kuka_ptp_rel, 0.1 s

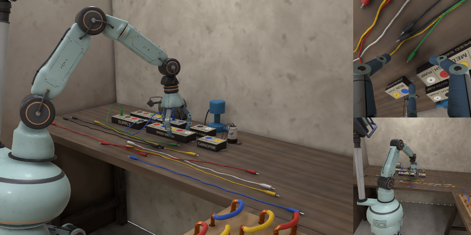R joints 27 19 99 1 49 -49, 430 -242 75, 2 -9 -100, 93 37 -2, 91, tips 0 -58 147, 43 25 147, -45 26 147. Torso joints 134. Base. Camera -760 -1315 560, 72 64 -26, 66 -75 -1

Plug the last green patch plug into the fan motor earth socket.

PTP_REL {A1 -0.19, A2 0.71, A3 -0.71, A4 -0.07, A5 -0.01, A6 0.23}
GRIP(71.8)
SET_thumb({thumb_x 0.0, thumb_y 3.1, thumb_z 0.4})
SET_index({index_x -3.1, index_y -1.8, index_z -4.1})
SET_middle({middle_x 3.4, middle_y -1.9, middle_z -2.6})
